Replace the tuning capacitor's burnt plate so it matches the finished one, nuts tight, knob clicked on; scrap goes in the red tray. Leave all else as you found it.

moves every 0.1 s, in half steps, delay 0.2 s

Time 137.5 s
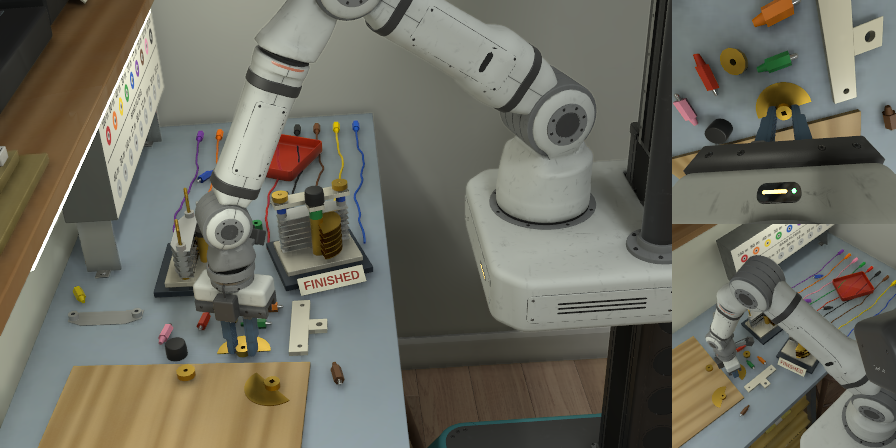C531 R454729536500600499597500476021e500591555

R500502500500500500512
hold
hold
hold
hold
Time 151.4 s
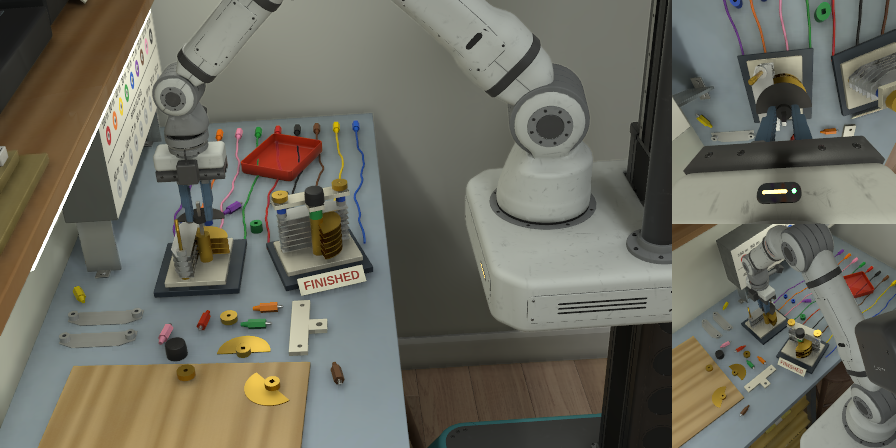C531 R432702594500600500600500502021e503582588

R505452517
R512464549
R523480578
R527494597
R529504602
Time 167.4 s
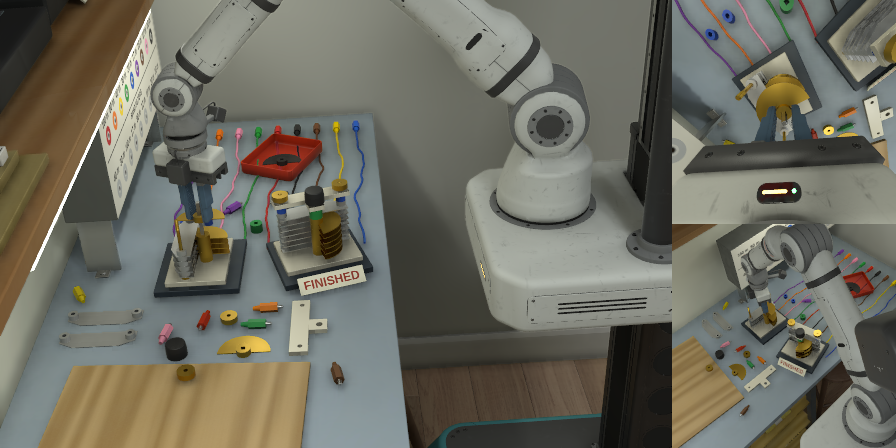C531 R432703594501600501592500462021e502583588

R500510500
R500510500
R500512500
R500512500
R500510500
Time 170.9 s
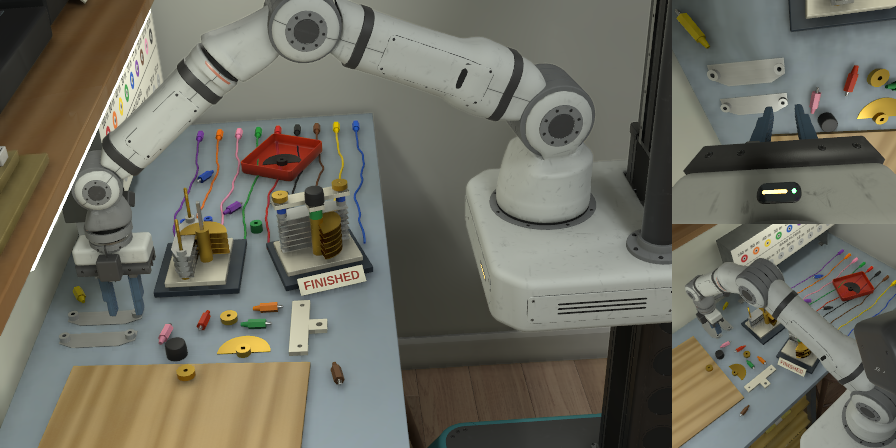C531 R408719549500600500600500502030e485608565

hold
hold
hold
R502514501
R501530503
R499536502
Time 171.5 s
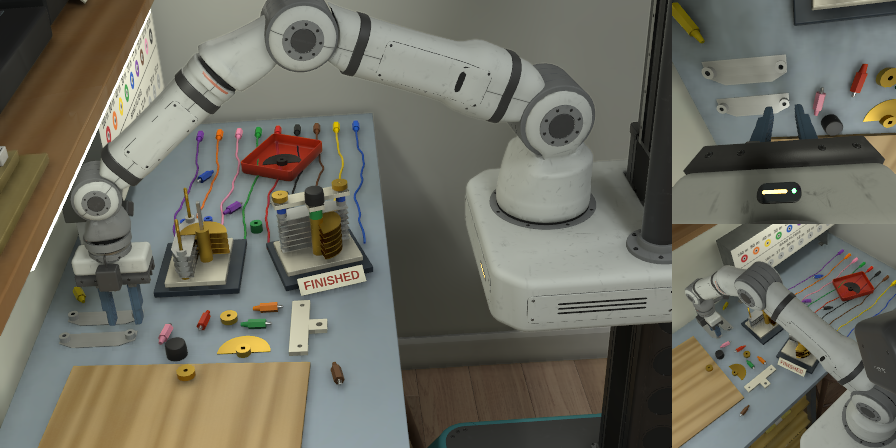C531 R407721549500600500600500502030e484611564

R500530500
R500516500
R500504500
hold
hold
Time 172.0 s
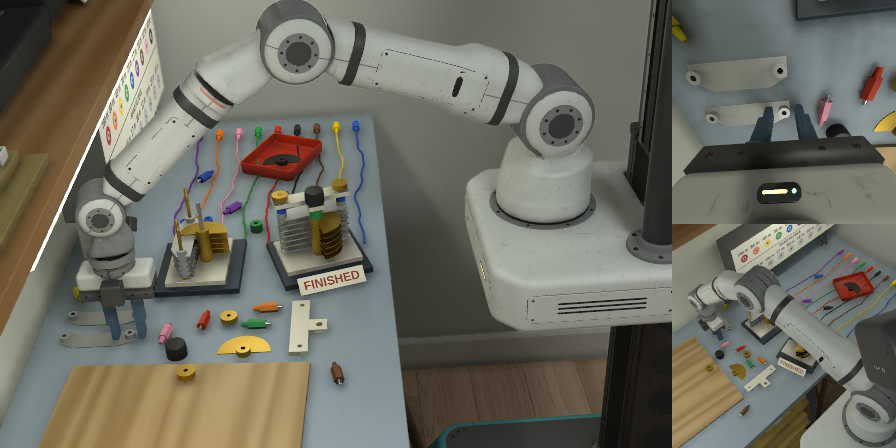C531 R407729549500600500600500502030e482616564

R502500501500500500493
hold
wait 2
R500498500500500500493
hold
R500500500500500500494
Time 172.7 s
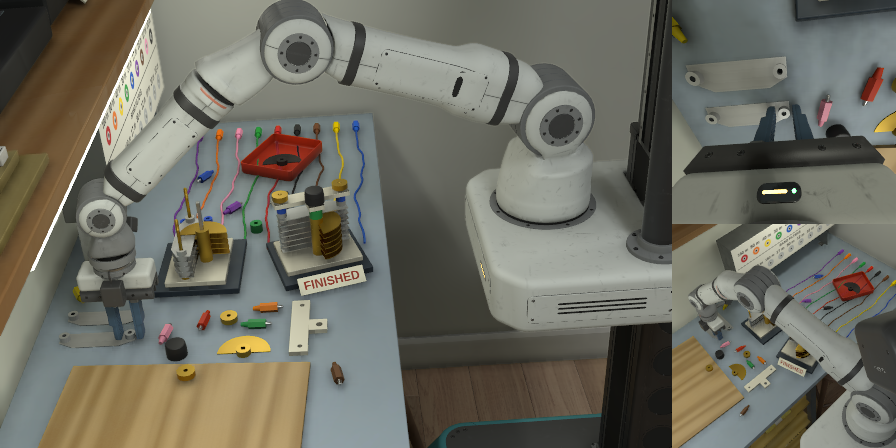C531 R407729549500600500600500502023e482615564

hold
R500500500
hold
R500500500500500500494
R500500500500500500504
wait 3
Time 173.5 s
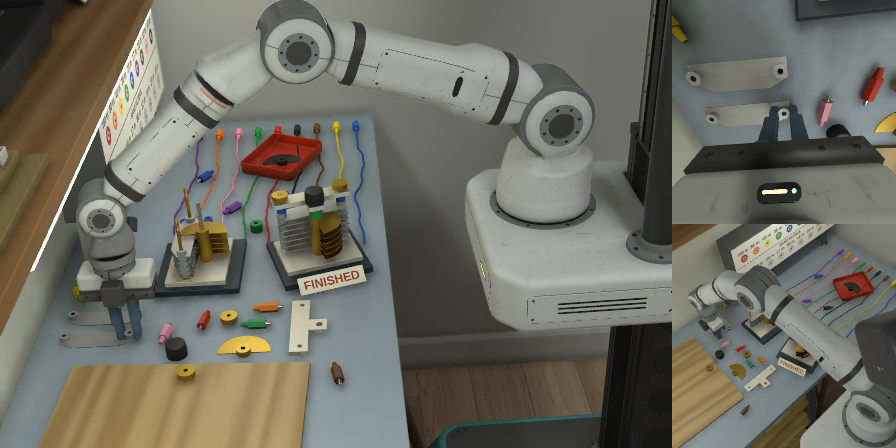C531 R407729549500600500600500502015e482615564

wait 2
R500482500
R500460500
R502432501500502500500
R503414503500504500500
R504400506500506500500
R507398511500512500500
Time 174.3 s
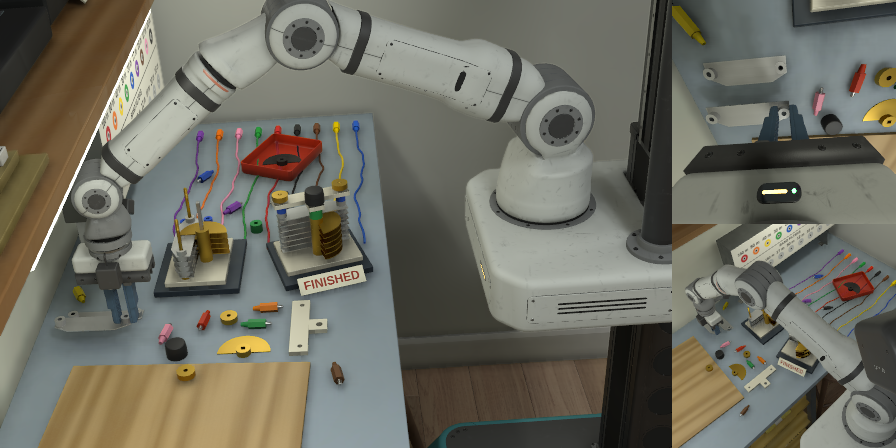C531 R407718549500600500600500501015e484611565

R513402524500532500500
R521414537500554500500
R529438549498570499500
R533460555499578497500
R532478558501580498500
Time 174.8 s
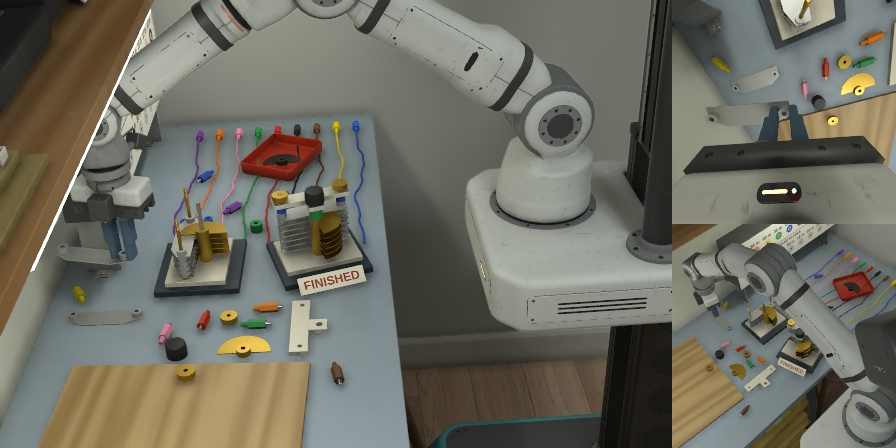C531 R411693555499600500595501470015e493595569

R532488558501582498500
R535496557500582500500
R533498557502582501500
R530502553503578499500
R527506548501568498500
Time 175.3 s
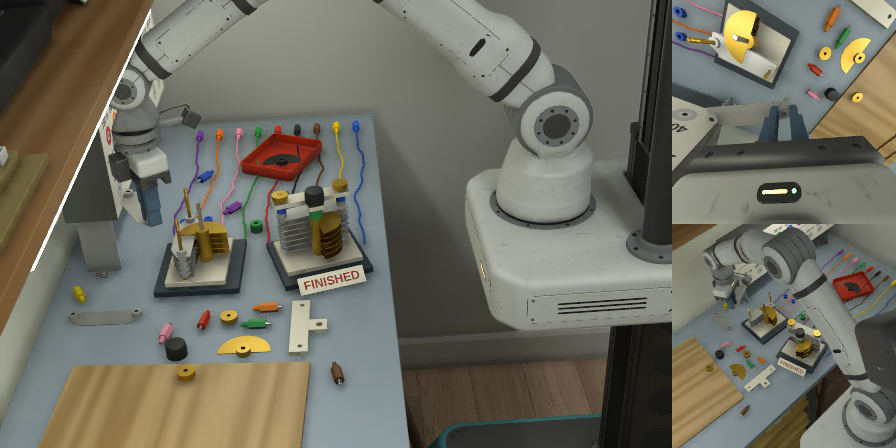C531 R420689571499600500548500412015e501585577

R520514533500548500500
R512518519500528500500
R505512508500512500500
R501504503
hold
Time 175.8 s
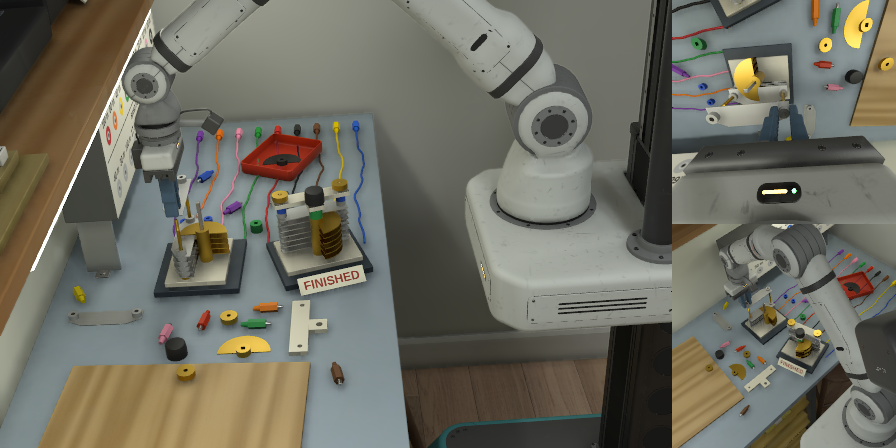C531 R425692581500600500503500400015e504582582

hold
hold
R502504501
R503508499499500502500
R500510500
R500510500
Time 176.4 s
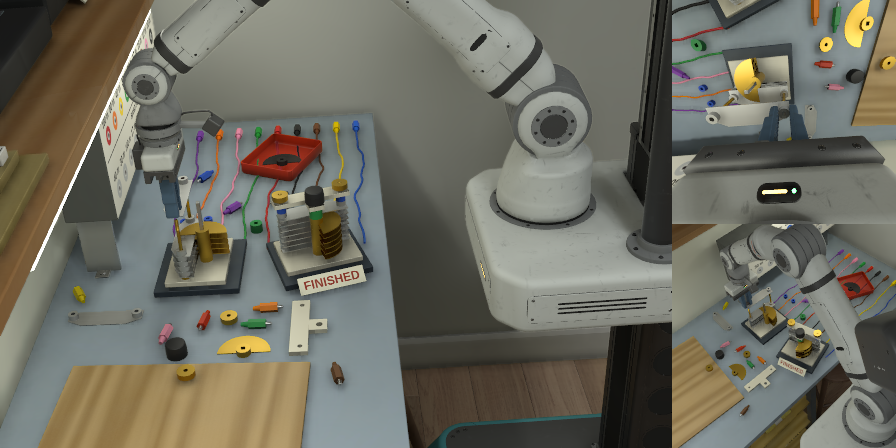C531 R425692581500600500502500400015e503582582

R500512500
R502512501
R502510501
R500510500
R500510500
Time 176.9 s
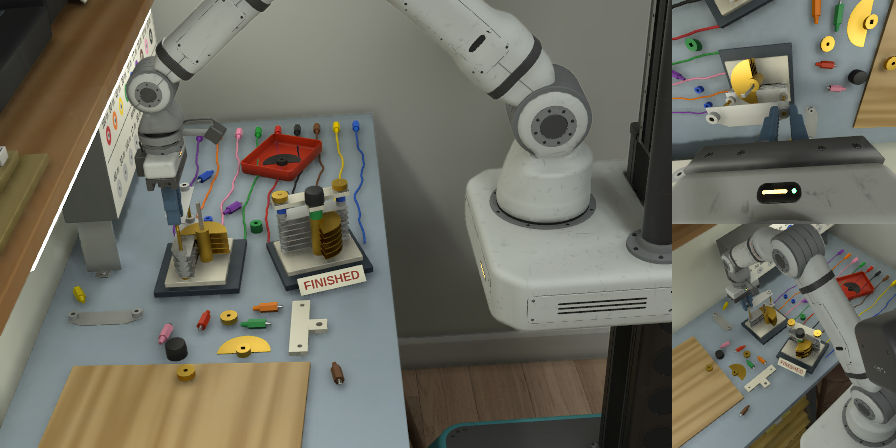C531 R425695581499600500502500400015e502583582

R500510500
R502510501
R500510500
R500510500
R500510500
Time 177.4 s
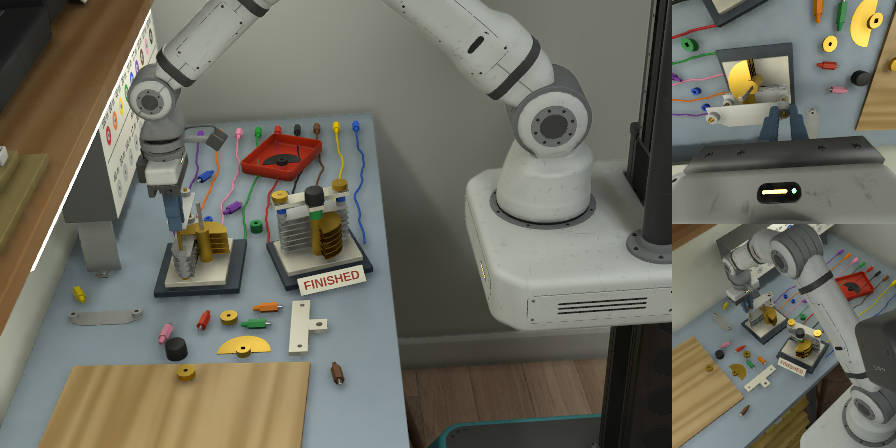C531 R425698581499600500502500400015e501584582

R502510501
R500510500
R500510500
R500510500
R500510500
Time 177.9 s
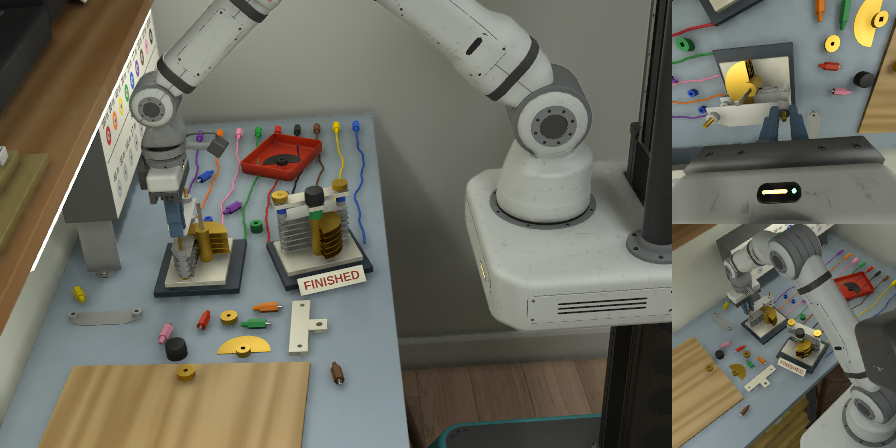C531 R425701581499600500502500400015e500585582

R500510500
R500512500
R502512501
R502510501
R500510500
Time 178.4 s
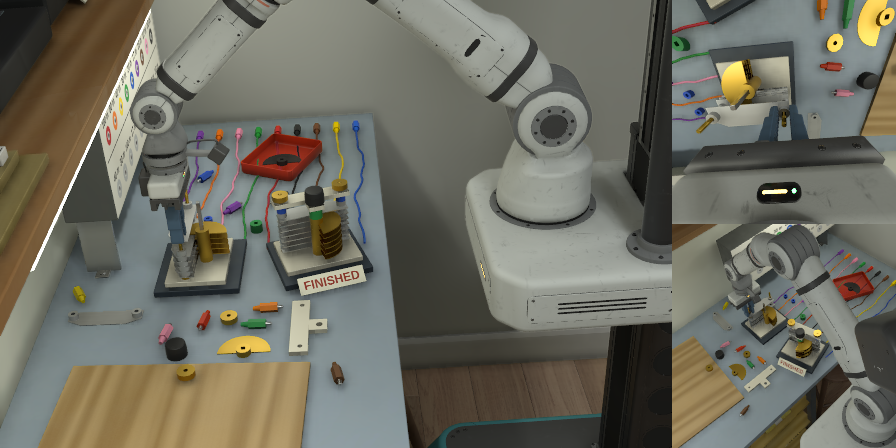C531 R425704581499600500502500400015e499587582

R500510500
R500510500
R500510500
R500510500
hold
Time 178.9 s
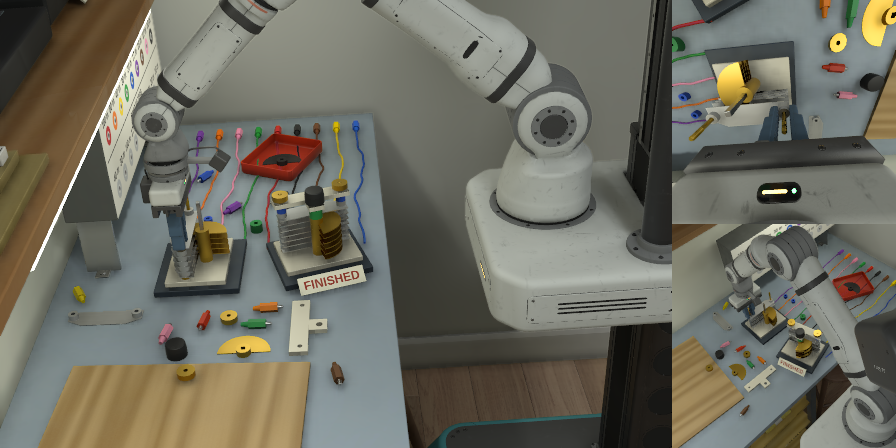C531 R425707581499600500502500400015e497588582

hold
R500502500500500500512
hold
hold
hold
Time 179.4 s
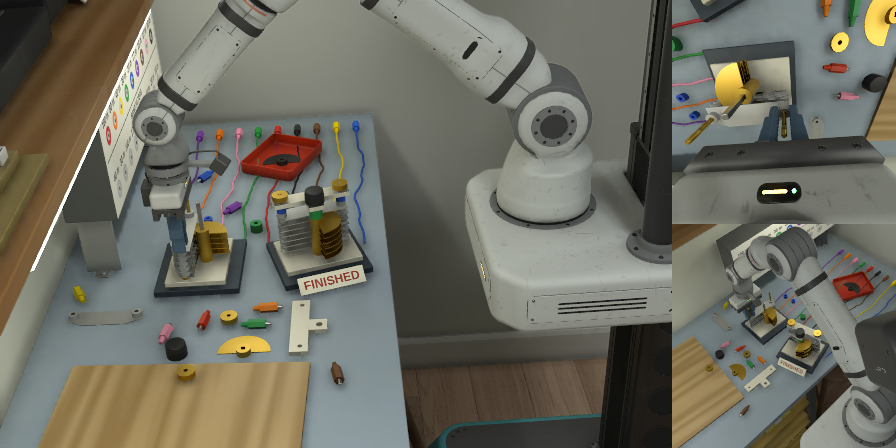C531 R425709581499600500502500400015e497589582

R503496499
R502482501
R500462500
R500440500
R501426496500496500509
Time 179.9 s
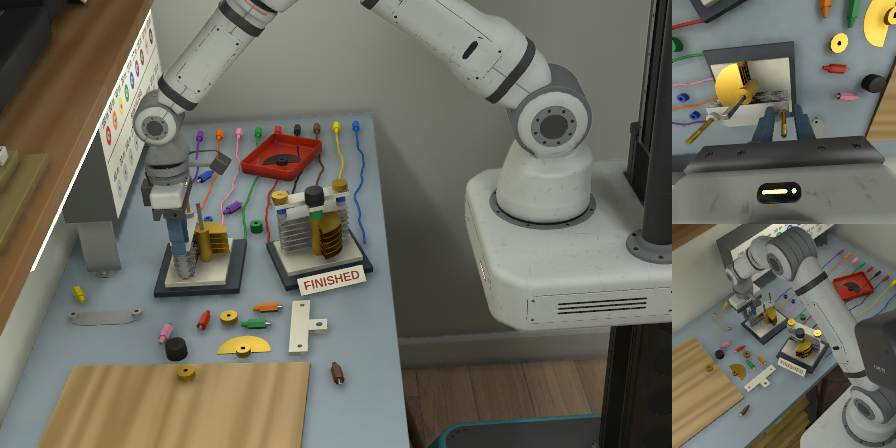C531 R425708581499600500502500400027e497588582

R514430479500480500500
R526446458500460500500
R540482438502440501500
R546516425502426501500
R548540422501422498500
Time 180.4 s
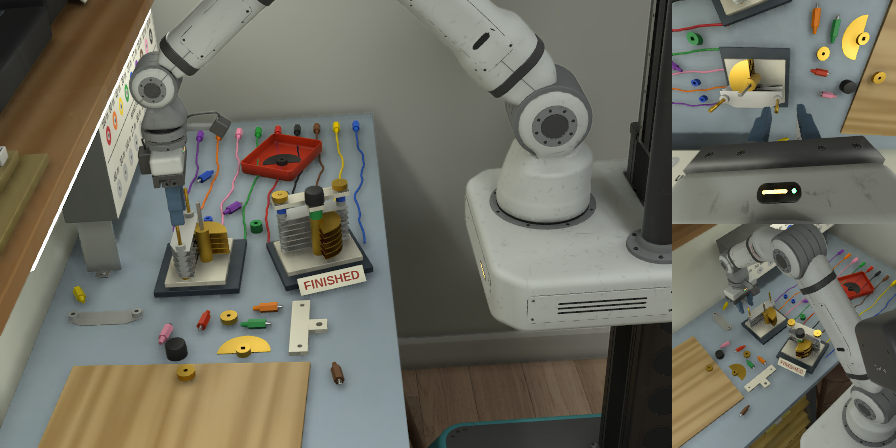C531 R428691576499600500518500402036e506579580

R546550425501422498500
R547556428500424500500
R547558428500428500500
R545560429500428500500
R542560430500430500500
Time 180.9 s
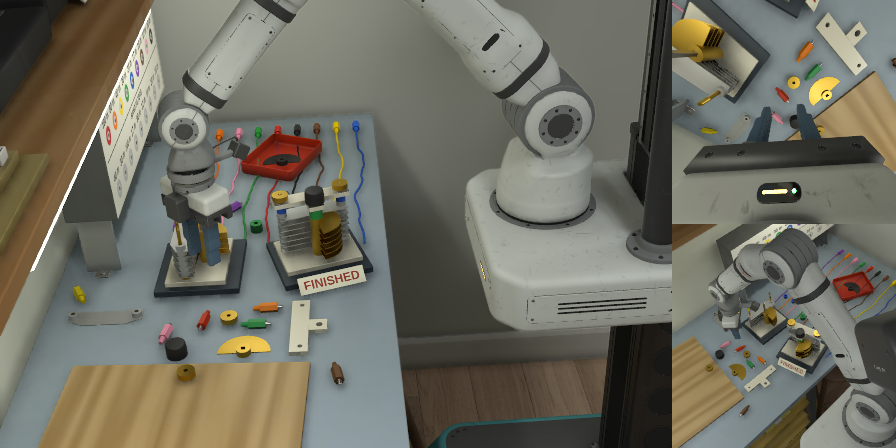C531 R441701556499600500578501438036e509578569

R540556438499438497500
R534550448499448497500
R520542467500466500500
R511532483499482502500
R504518495
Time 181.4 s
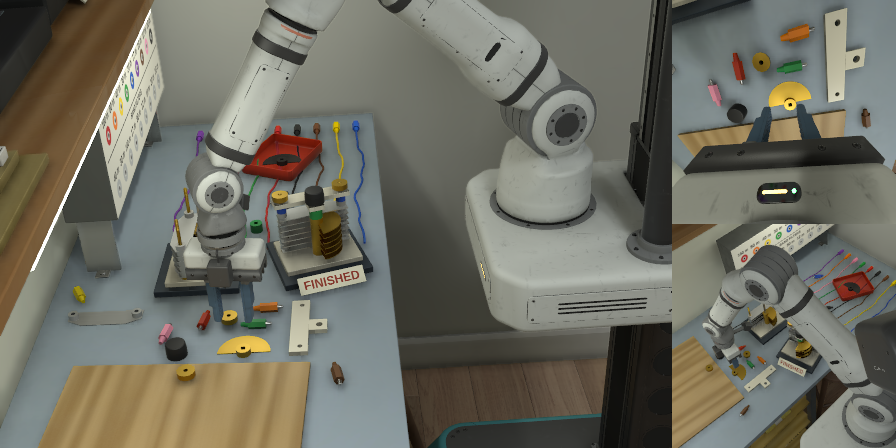C531 R452717539500600500600500494036e506584558

hold
R500498500500500500500
hold
R500502500
R500514500
R502528501
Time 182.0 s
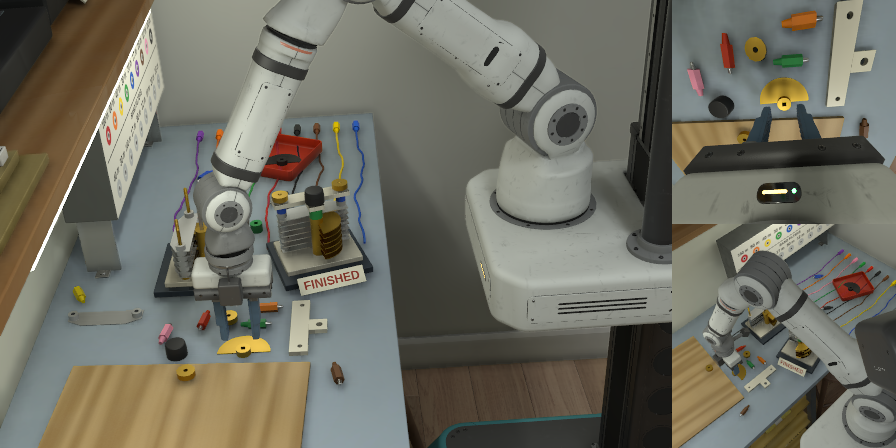C531 R454721536499600500600501502036e504586556

R502534501
R500530500
R500518500
hold
hold
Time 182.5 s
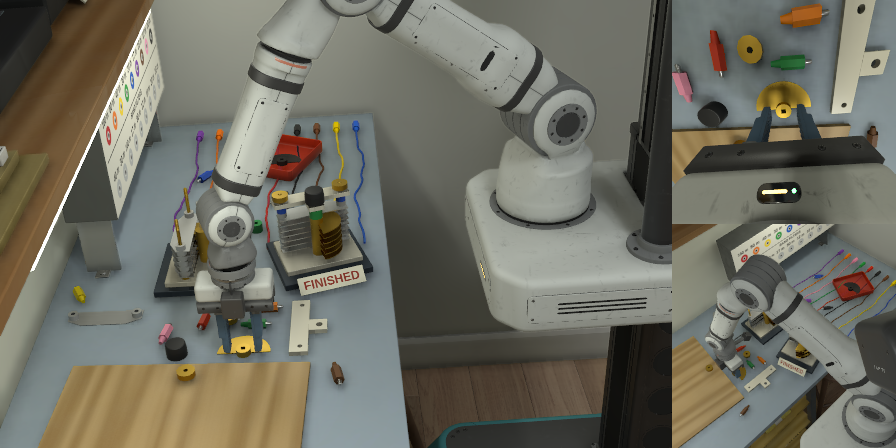C531 R454728536499600500600501502036e501590555

hold
R500500500500500500494
hold
R500498500500500500494
R500498500500500500494
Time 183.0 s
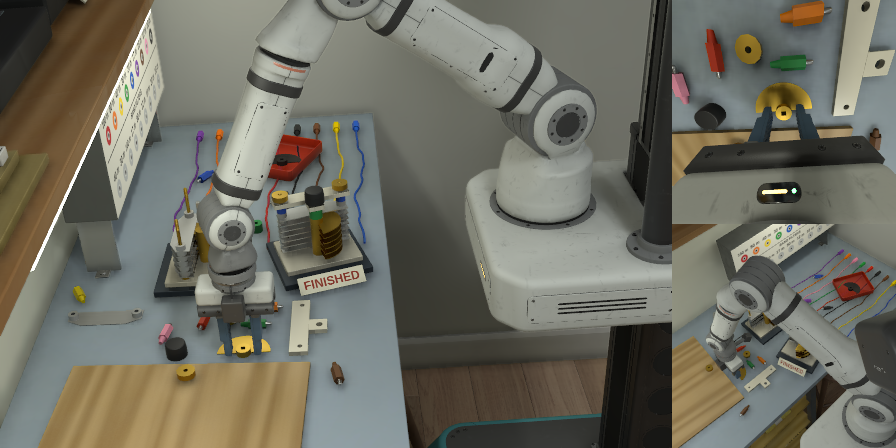C531 R454729536499600500600501502030e500591554

R500500500500500500494
R500500500500500500494
hold
R500500500500500500494
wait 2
R500482500
R499462502
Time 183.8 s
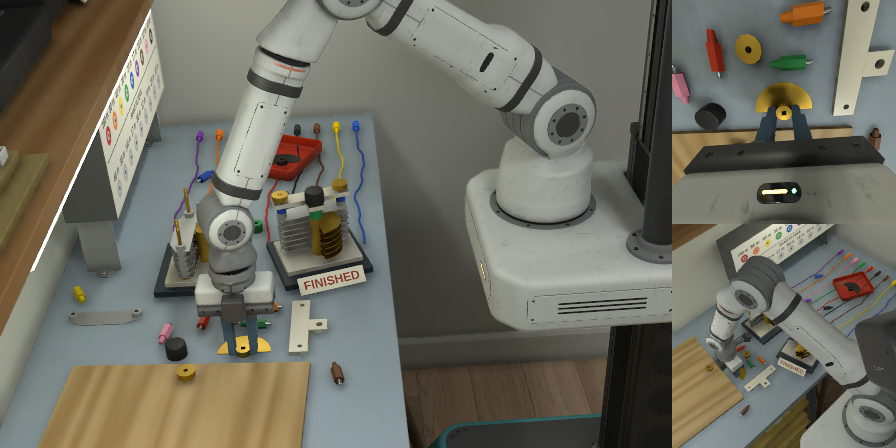C531 R454729536499600500600501502021e500590554

R495438513
R492422529
R485416548
R480420561
R475426570
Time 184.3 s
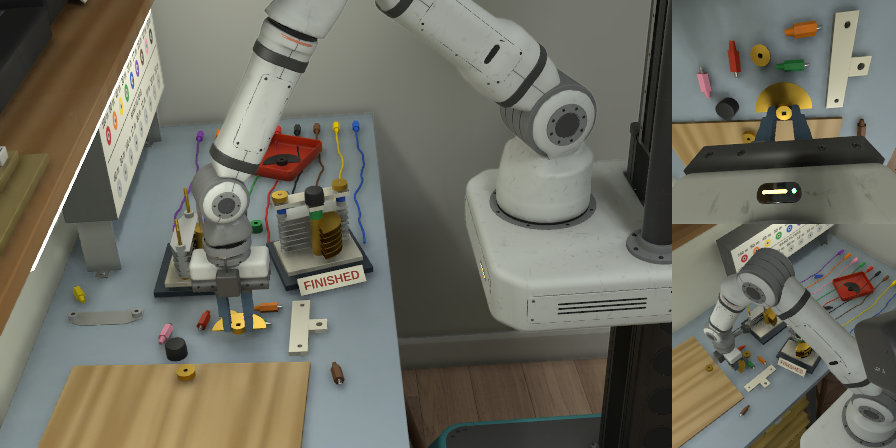C531 R452716539499600500600501502021e506583559

R473430573
R471436579
R470446583
R466458588
R465468591
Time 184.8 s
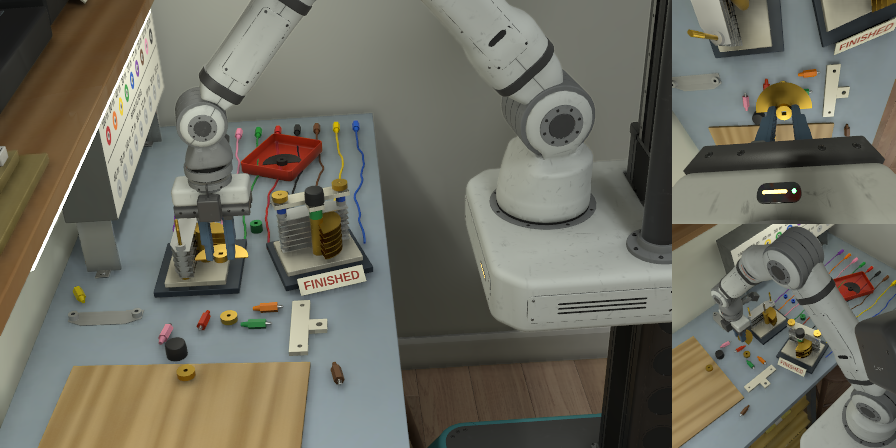C531 R446696558499600500600501502021e514574571

R466478594
R466488594
R470498583
R476506566
R485514541
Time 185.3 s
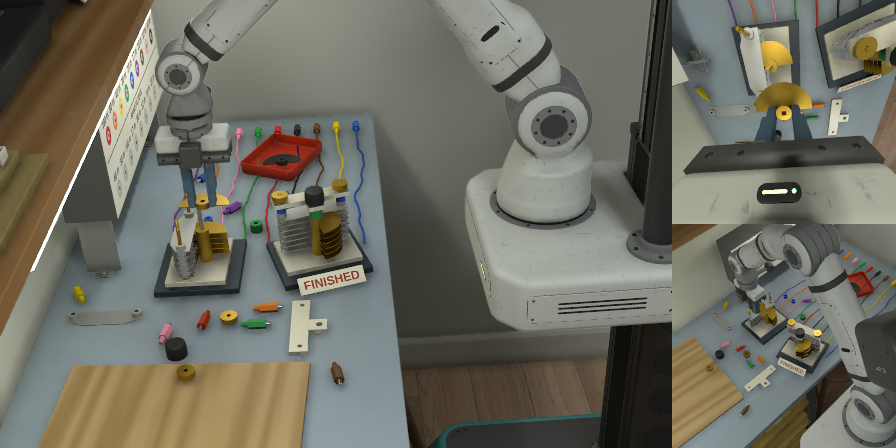C531 R436688583499600500600501502021e512574583

R491518524
R497512509
hold
R502500501
R500500500
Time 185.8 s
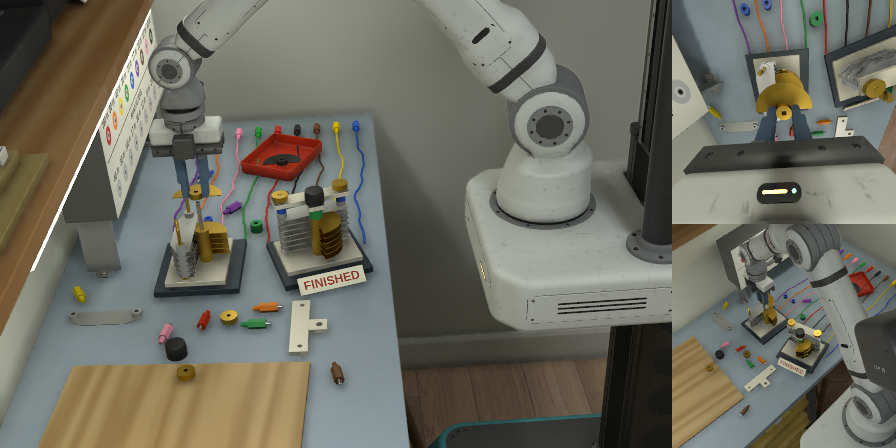C531 R432692594499600500600501502021e508578588

hold
R500504500
R500508500
R500510500
R500510500
